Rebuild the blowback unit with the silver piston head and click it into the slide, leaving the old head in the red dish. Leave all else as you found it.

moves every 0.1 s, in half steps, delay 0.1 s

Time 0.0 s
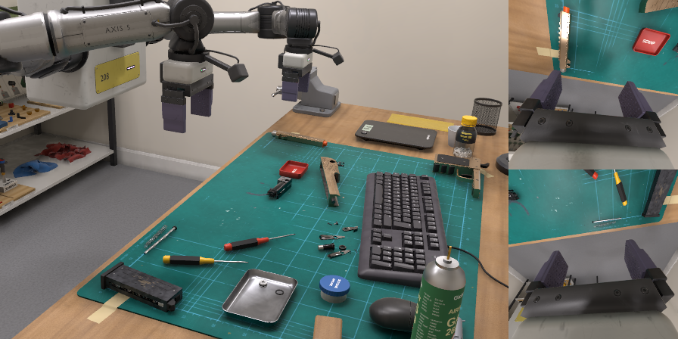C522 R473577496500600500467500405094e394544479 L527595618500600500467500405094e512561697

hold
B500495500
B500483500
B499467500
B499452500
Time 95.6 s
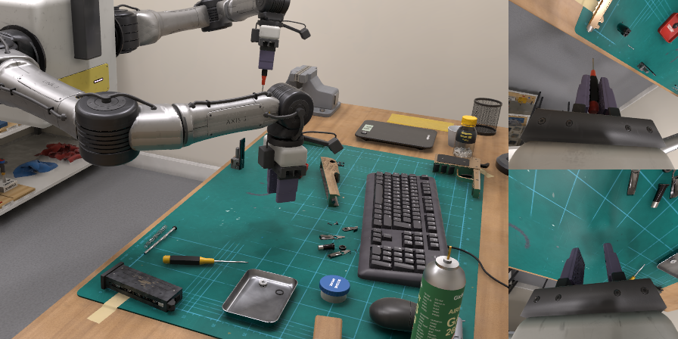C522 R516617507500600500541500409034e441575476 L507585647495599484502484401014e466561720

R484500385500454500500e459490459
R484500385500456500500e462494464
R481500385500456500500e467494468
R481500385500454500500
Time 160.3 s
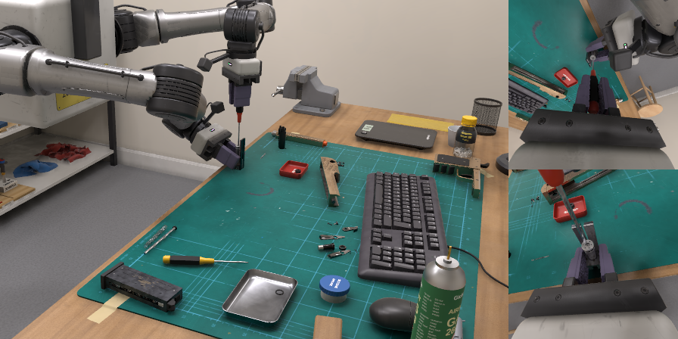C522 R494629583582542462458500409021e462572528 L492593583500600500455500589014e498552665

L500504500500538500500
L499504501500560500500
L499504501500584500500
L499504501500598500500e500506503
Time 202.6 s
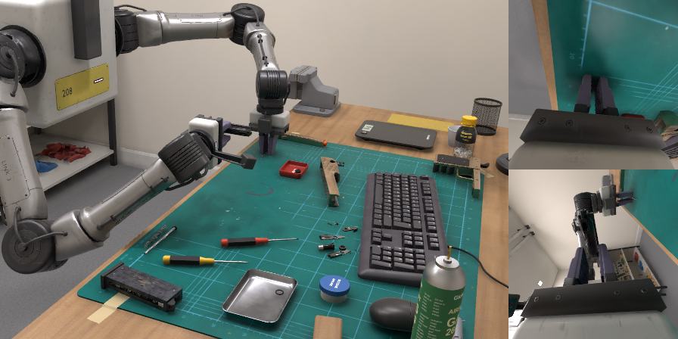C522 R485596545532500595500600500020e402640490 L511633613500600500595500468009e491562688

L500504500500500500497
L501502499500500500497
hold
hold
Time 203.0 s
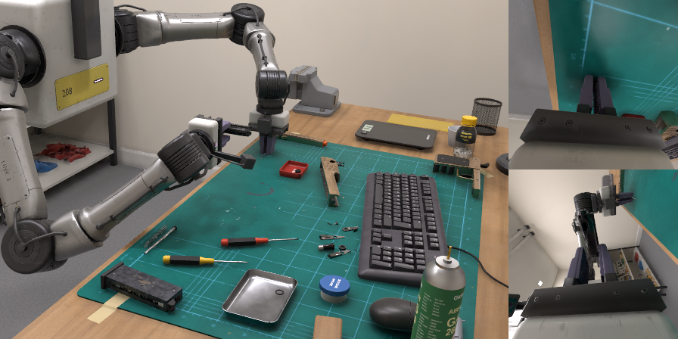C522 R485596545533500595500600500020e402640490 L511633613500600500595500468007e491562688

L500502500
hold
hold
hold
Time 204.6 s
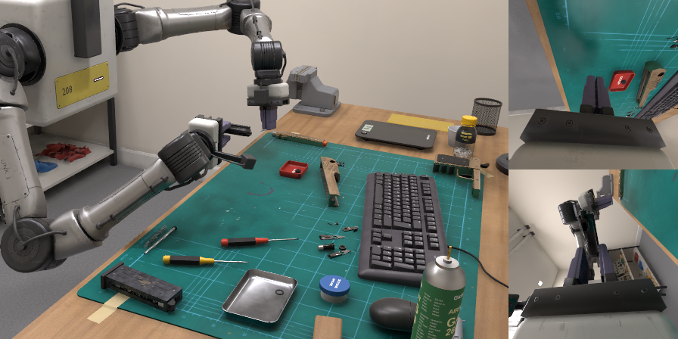C522 R485596545532500595500600500020e401639491 L511613603512596475586478454001e489556692

L498466405425556458500e486538525
L497464407427554459500
L495468421437548463500
L495474437447540469500
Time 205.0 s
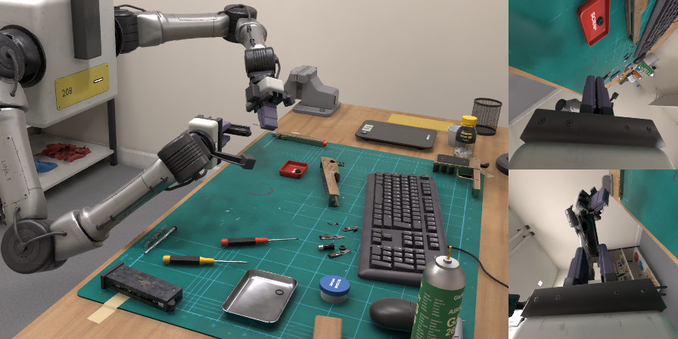C522 R485596545533500595500600500020e402640490 L511606584516567427553432449001e486563697

L494478444452536473500
L494478447455534476500e505564483
L495478451459530477500e497600482
L494482455460528478500
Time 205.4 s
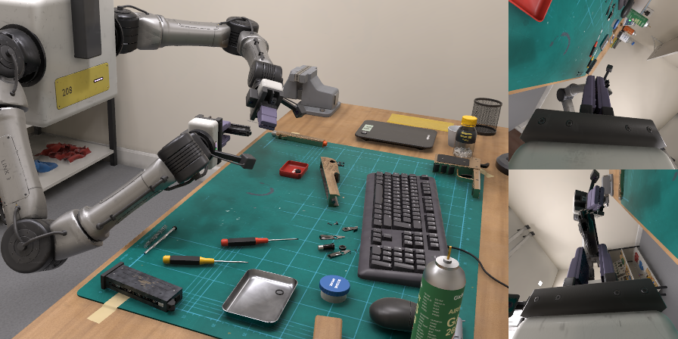C522 R485596545533500595500600500020e402640490 L509601573504537407527410465001e487572695

L493482454460530478500
L489478445456534474500
L486476437450536472500
L482484433463526481500
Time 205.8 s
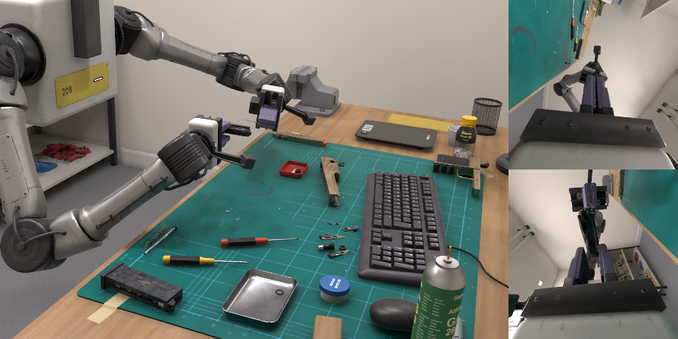C522 R485596546533500595500600500020e402639490 L508597563487510401506401489001e485598686

L480492435
L482496444497502497500
L487500457
L490502475
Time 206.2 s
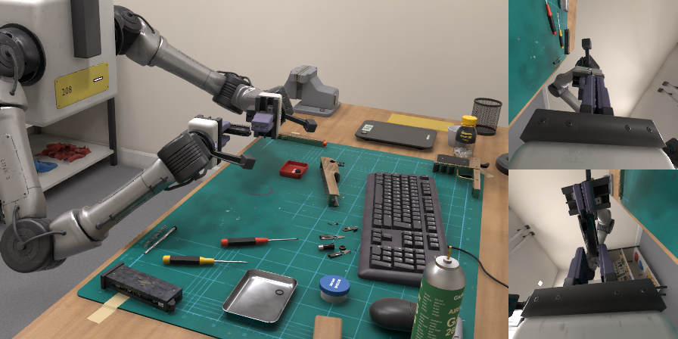C522 R485596545533500595500600500020e402639491 L504595551479500402500400500001e485611672

hold
L499500499
hold
hold
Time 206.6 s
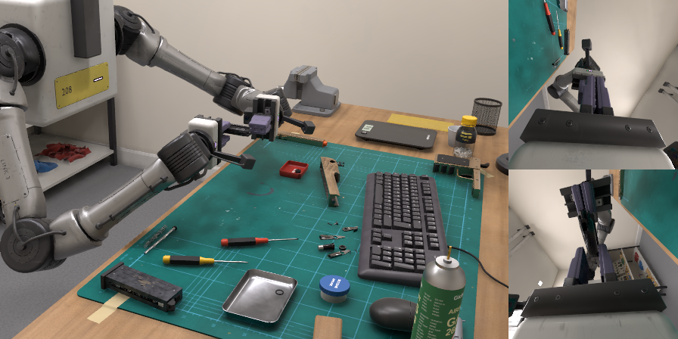C522 R485596545533500595500600500020e402639490 L503595548479500402500400500001e485611669

hold
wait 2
L499502492
L499504483499498501500
L499502480
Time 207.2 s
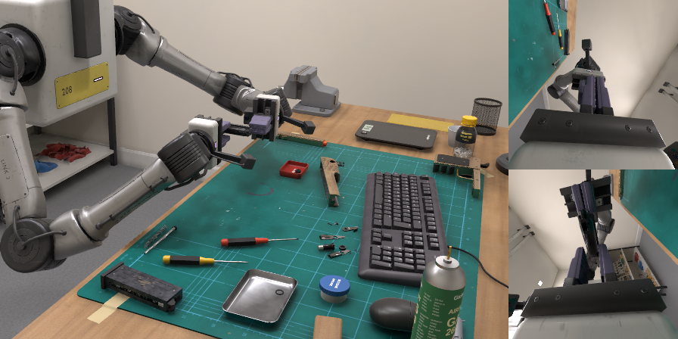C522 R485596545533500595500600500020e402639490 L503596548479500402500400500001e486611669

L498500487
L497498495
L494500498
L494500498500506500500
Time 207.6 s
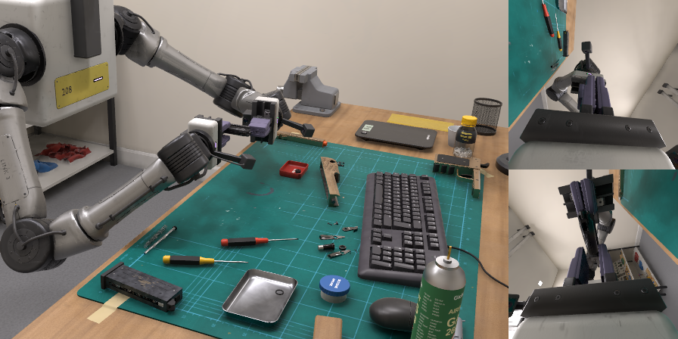C522 R485596545533500595500600500020e402639490 L503596545480499402500400501001e486611666

L493500499500510500500
L493500499
L493500502
L493502502
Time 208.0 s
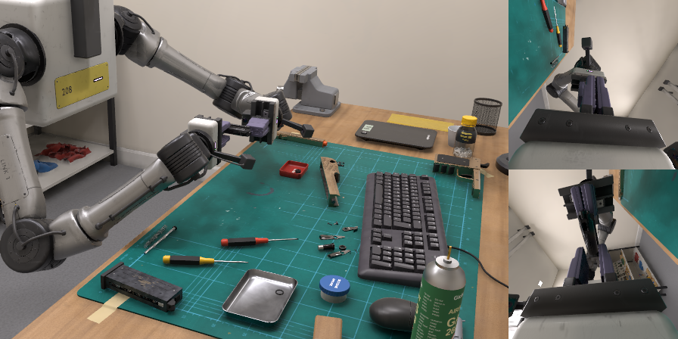C522 R485596545533500594500600500020e401640490 L502596545476499403500400501001e486612665

L493502502
L493500502
L493500502
L494500500
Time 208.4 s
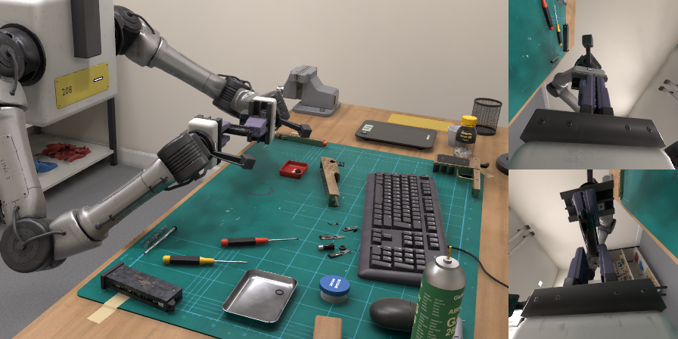C522 R485596545533500595500600500020e401640490 L500596545476499403500400501001e485612666

L494500500
hold
hold
hold
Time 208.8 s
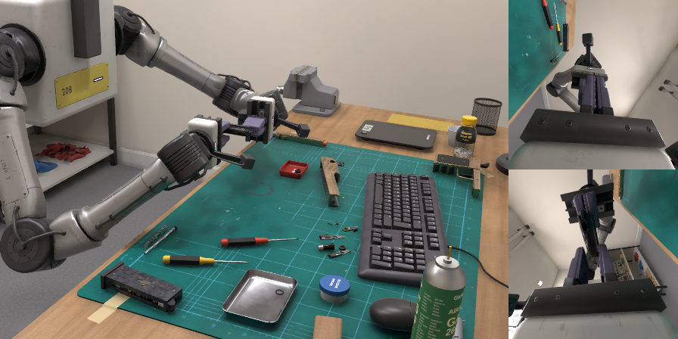C522 R484596545532500595500600500020e401639490 L500596546476499403500400501001e485612667

hold
hold
hold
hold
L497500500500502500511
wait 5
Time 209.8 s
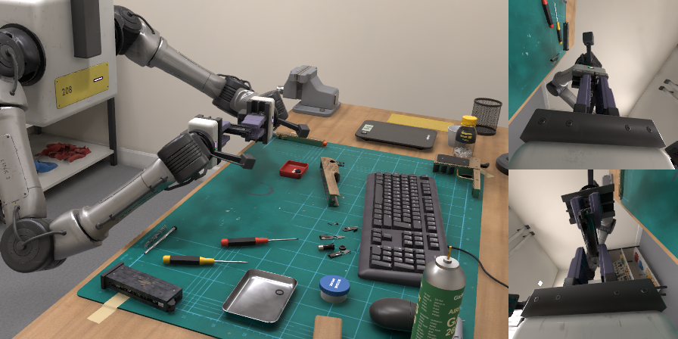C522 R485596545533500595500600500020e402639490 L499596546475499403500400501012e485612667

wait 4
L503500508
L507500525
L514502544508502494536
L525504557525508484500
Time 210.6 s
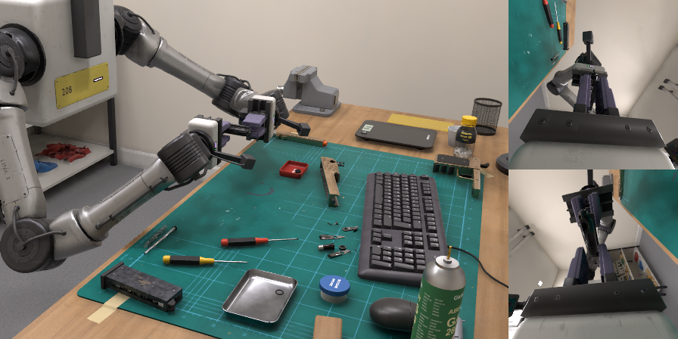C522 R485596545533500595500600500020e401639491 L500596549475499403500400501012e485612668

L533502553544516472500
L538504542563522462500
L540506533575526454500
L543506533581528451500e550366461
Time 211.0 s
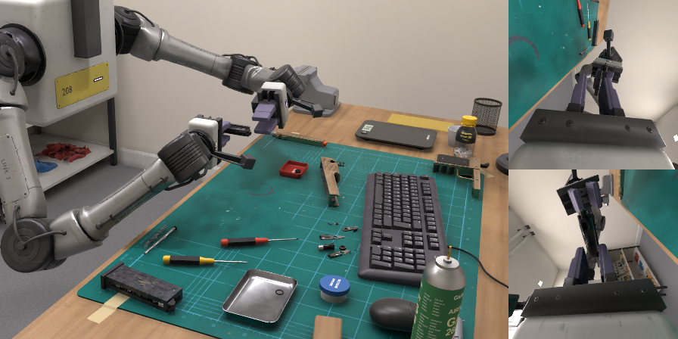C522 R485596546533500595500600500020e402640491 L506597559468537413477408469027e491597674

L545504534581528451500e541372448
L548500537582526450500
L546500535582528450500
L547502531581528451500
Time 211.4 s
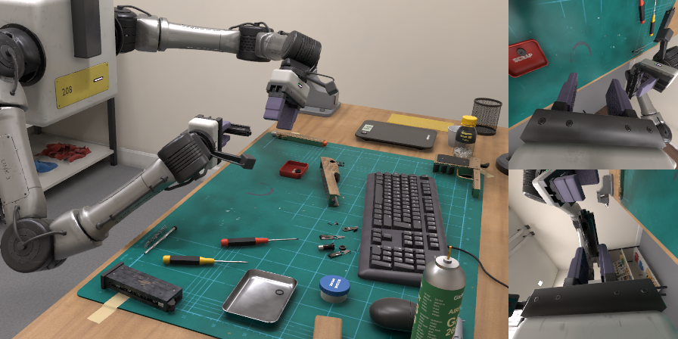C522 R485596545533500595500600500020e402640491 L516598566477586455442451435048e499572665

L552512519568534456500
L561524500546548466500
L568544480526560480500
L570558463511566491500e498516424
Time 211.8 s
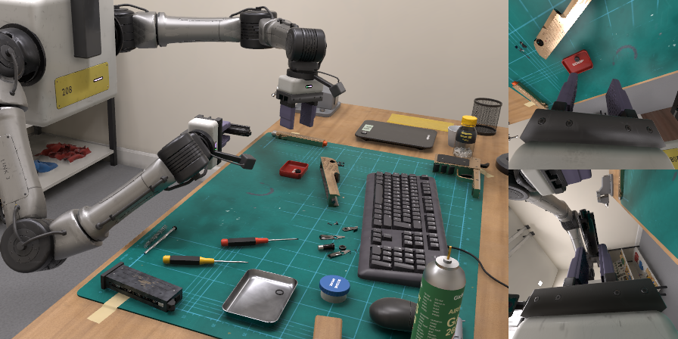C522 R485596545533500595500600500020e402640491 L528601569498600497417497444048e501559649

L566568452503566497500
L563568449499566499500
L552560456497556500500
L539546468499542499500
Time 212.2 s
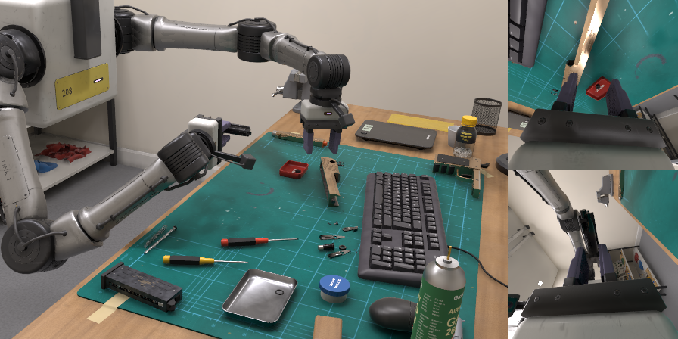C522 R485596545533500595500600500020e402640490 L541613561500600500401500486048e500564633

L523530480499524499500
L509516490
hold
L500502497500502500500
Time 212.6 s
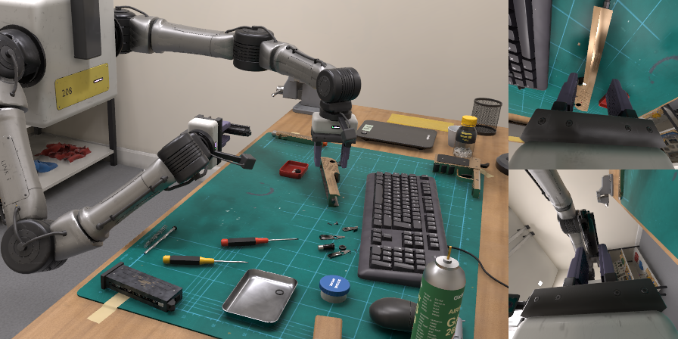C522 R485596545533500595500600500020e402640490 L546618557500600500400500500048e498567624

hold
hold
hold
hold
L501516499499498501500
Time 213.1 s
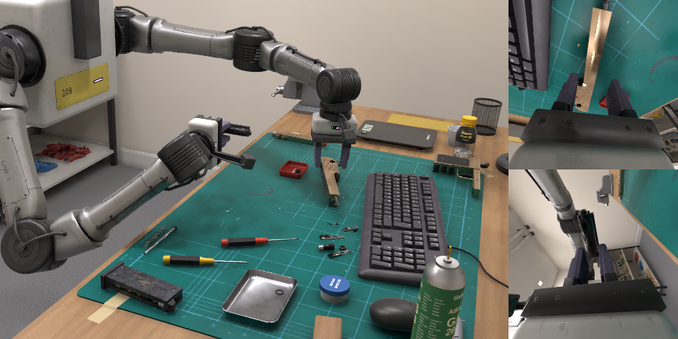C522 R485596545533500595500600500020e402640490 L546618557500600500400500501048e498568624

L504532496
L504542496
L503542497499498499500
L501542499
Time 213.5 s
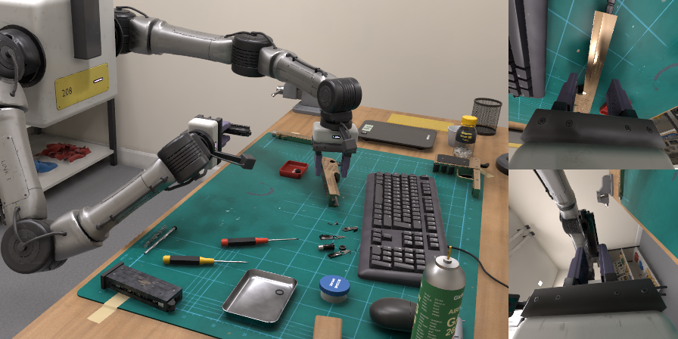C522 R485596545533500595500600500020e402640490 L546624556499600500400499500048e498571622

L503538500
L501534499e495512493
L500528500
L500516500
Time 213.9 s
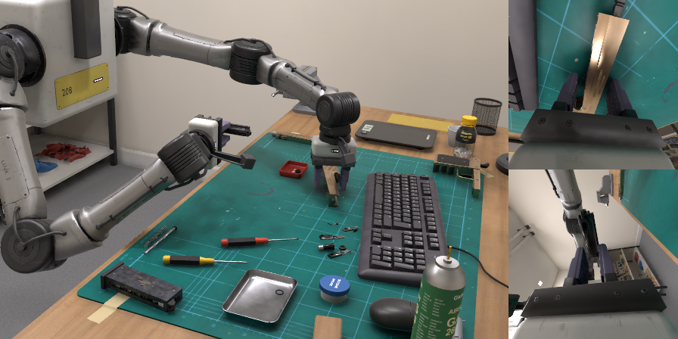C522 R485596545533500595500600500020e402640490 L546632556500600499400500499048e497575621

hold
hold
L500498500500500500461
hold
hold
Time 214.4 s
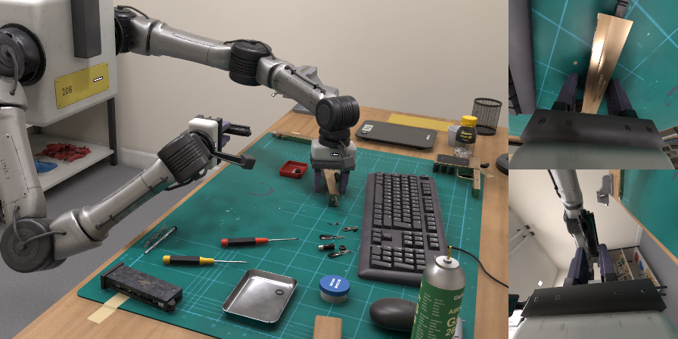C522 R485596545533500595500600500020e402639491 L546633556500600499400500499048e497575621

hold
hold
hold
hold
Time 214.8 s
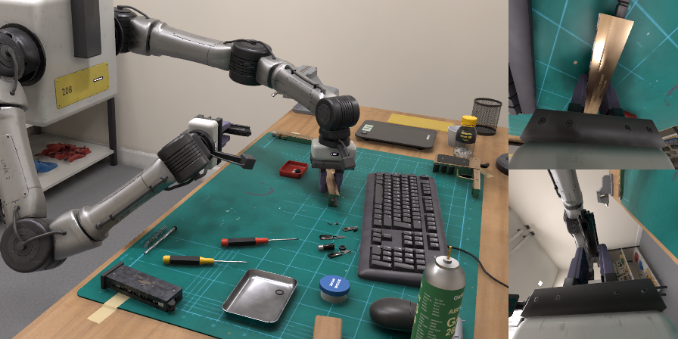C522 R485596545533500595500600500020e402639491 L546633556500600499400500499022e497575621

hold
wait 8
R497500497488500505500 L500480500
R491498495472500510500 L497456500
R487494488450498517500 L487426499497492503500
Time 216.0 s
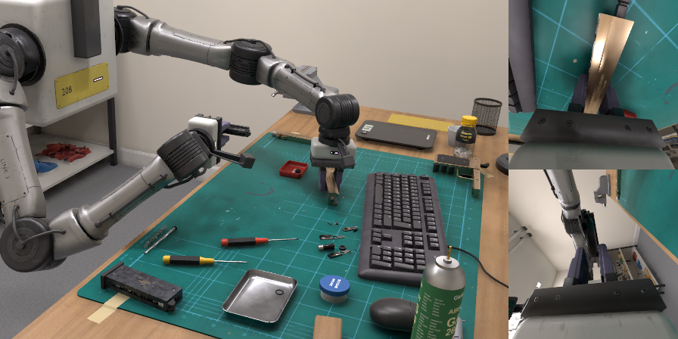C522 R484596545532506594498600494020e402639489 L546631557500600499400500499022e497575621

R484494485435498523500 L469414496491482508500
R481492483428498524500 L435428496481462515500e516474573
R479494481431500524500 L405452496473444524500e516492591
R481494486446500519500 L386470496468434530500
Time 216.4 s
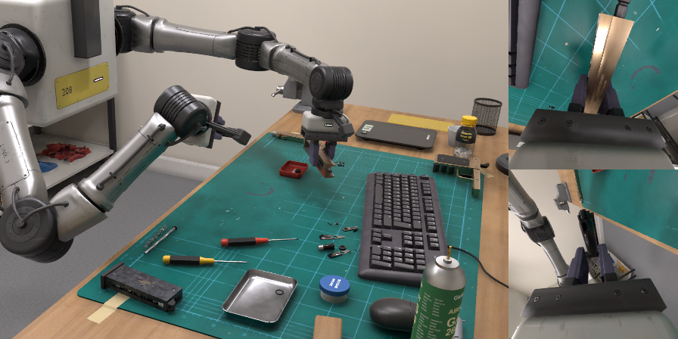C522 R481595542527551582484586452020e409623474 L537616556494599489402492481022e500569630

R487496488463500512500 L385474492464432532500
L393478483464430538500
R499500499495500503500 L405480469466428545500
R504510511 L422486455466432553500e493542532
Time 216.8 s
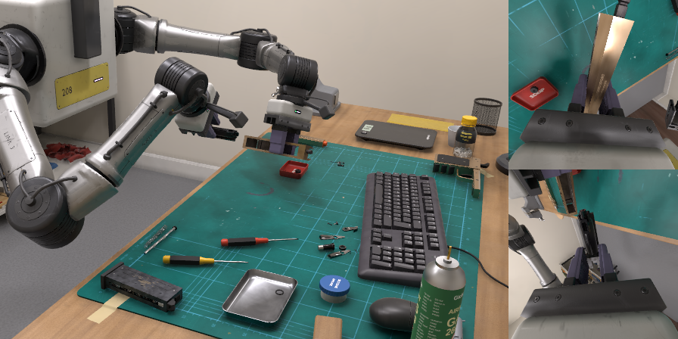C522 R478594540523570568478572434020e416611469 L515611553484590460427462443022e501573649

R507520519 L442490448467438556500e491546519
R509526526 L462494456473450548500e492542509
R509522524 L477496469481466534500e495530503
R507514514 L488498484490482518500
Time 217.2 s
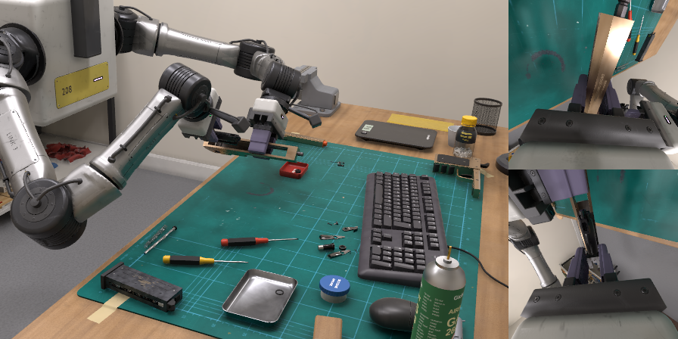C522 R479598544522570568477571434020e417613471 L504609544477573436471432433022e499581653

hold
R500500500
hold
hold
hold
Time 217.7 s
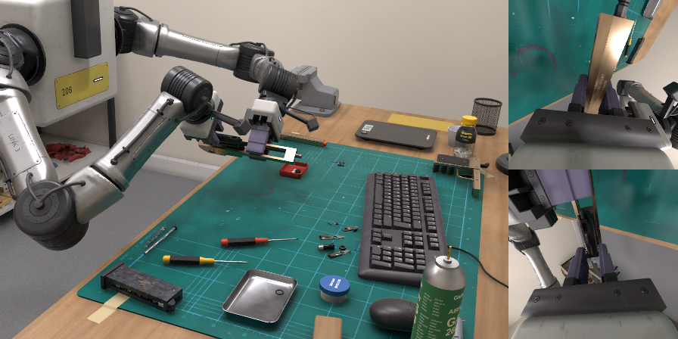C522 R480599545522570568477572434020e417614473 L503609543477570433477429434022e499583654

hold
R502504504499498499500
R502510510496498499500
R502508510
L500498500
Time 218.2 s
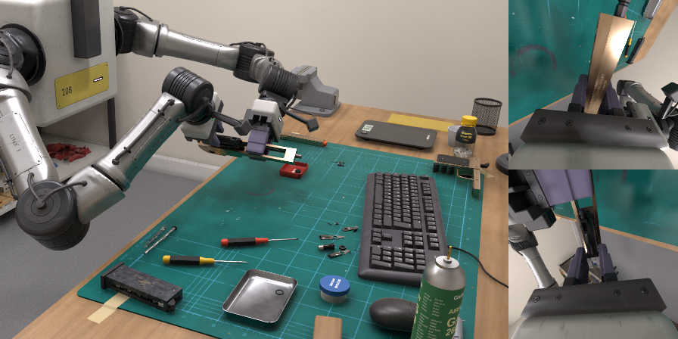C522 R480601547522571567478570432020e418614473 L503609543477570433477429433022e499583654

hold
hold
hold
R501500501
R503502503
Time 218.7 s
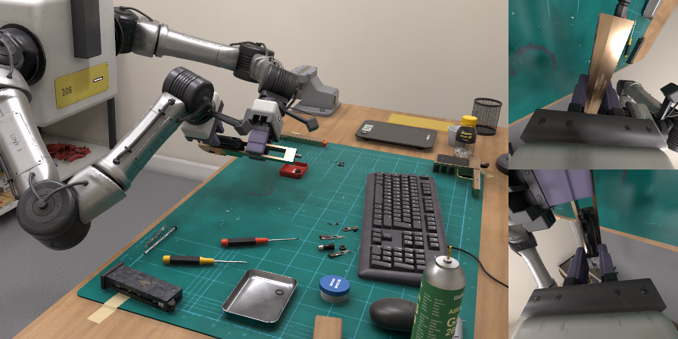C522 R480601547522571567478570432020e418614473 L503609543477570433477429434022e499583654

R503506505
R502508507
R502508507
R501508508
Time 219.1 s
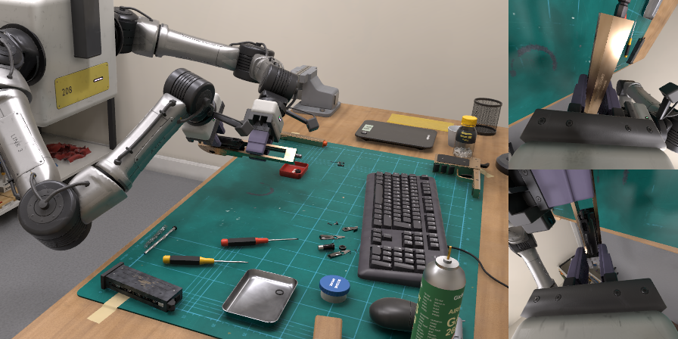C522 R481601548523571567478570432020e418615474 L503609543477570433477429433022e499583654

R500498500500500500500 L500498500
hold
hold
hold
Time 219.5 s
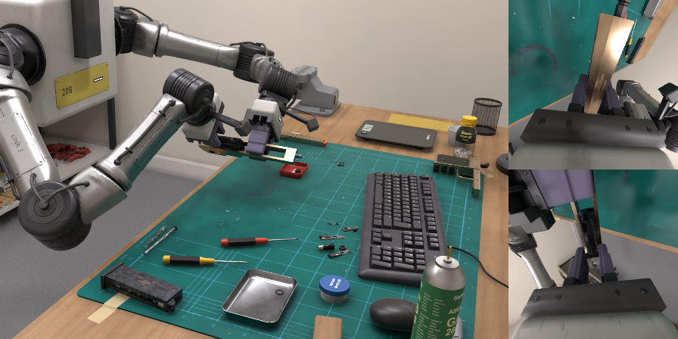C522 R481601548523571567478570432020e418615474 L503609543477570433477429434022e499583654

hold
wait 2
R500502500501498501500
hold
R501502501
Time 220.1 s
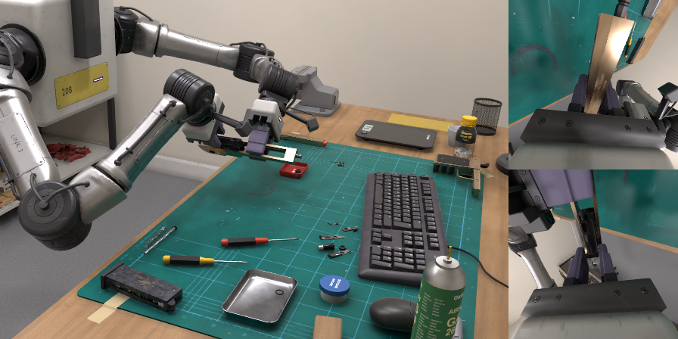C522 R481602548522571567478571433020e418615474 L503609543477570433477429433022e499583654

R502502504
R502504504
hold
R501502501
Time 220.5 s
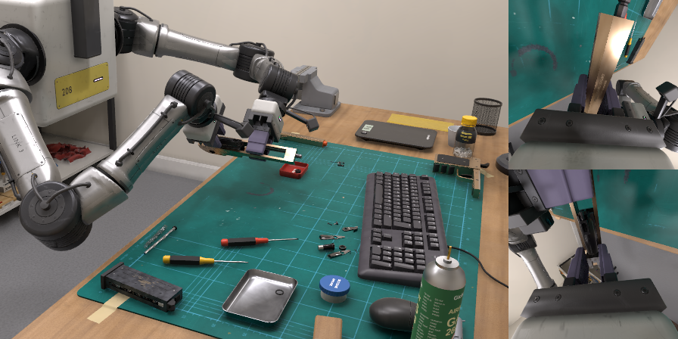C522 R481602549522571567478571433020e418615474 L503609543477570433477429434022e499583654

R503502503
R502504504
hold
R500502503
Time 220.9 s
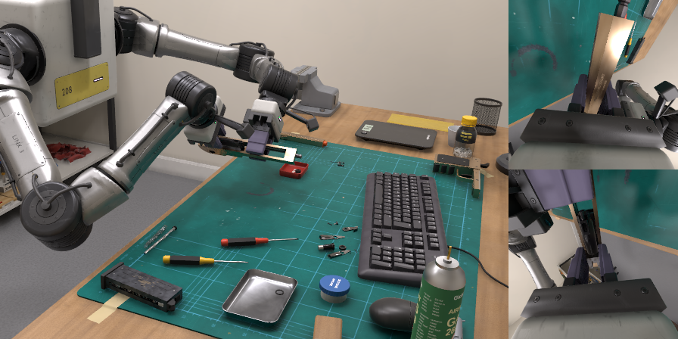C522 R481603549522571567478571433020e419616475 L503609543477570433477429433022e499583654

R501502501
R503502503
R502502504
R500502503
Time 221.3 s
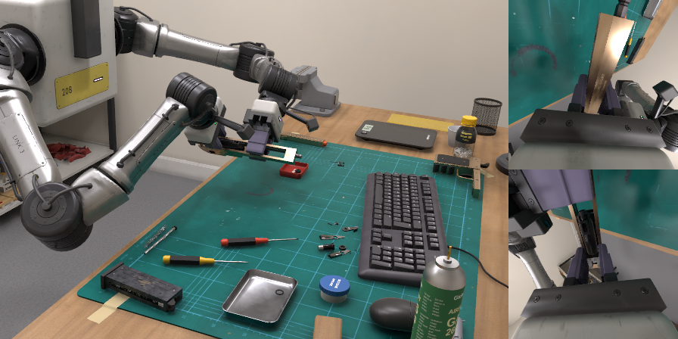C522 R481604550522571567478571433020e419616475 L503609543477570433477429433022e499583654

R500502503
R500502503
R502502504
R502502504
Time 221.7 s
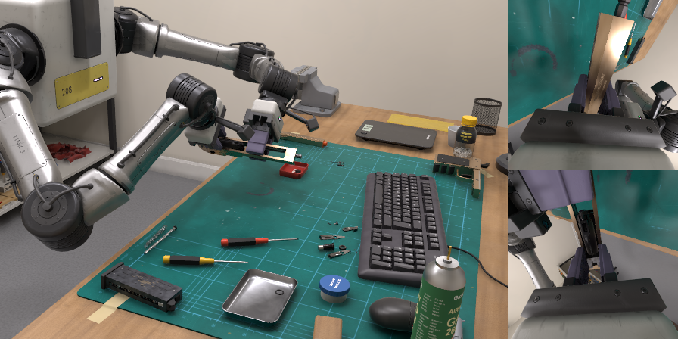C522 R481604550522571567478571433020e419616476 L503609543477570433477429434022e499583654

R503504503
hold
R501502501
R500502503
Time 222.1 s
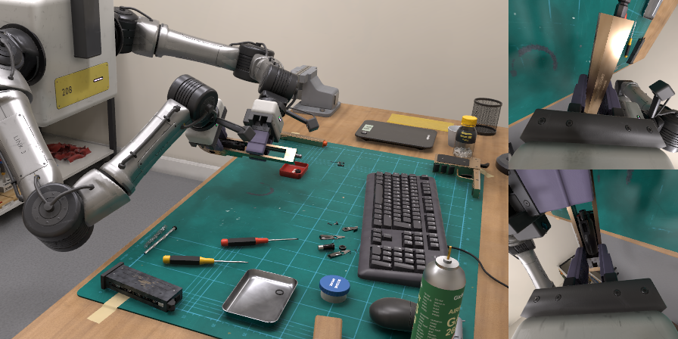C522 R482605551522571567478571433020e419617476 L503609543477570433477429433022e499583654

hold
R500502503
R500502503
hold
R500502503
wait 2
R500502503
R502502504500500500500
hold
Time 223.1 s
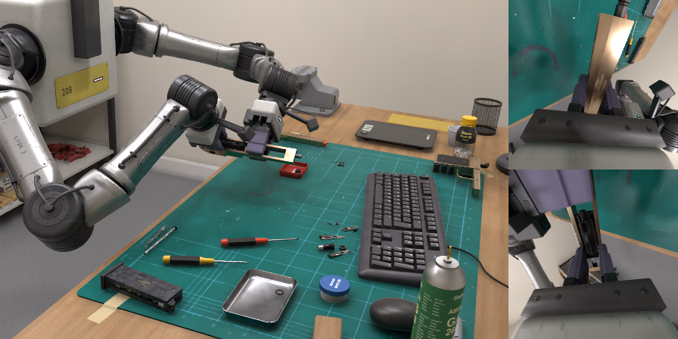C522 R482605551522571567478571433020e419617476 L503610543477570433476429434022e499583654

R502502504501500501500
R500504503 L500498497
R499502501500500503500
R499502501
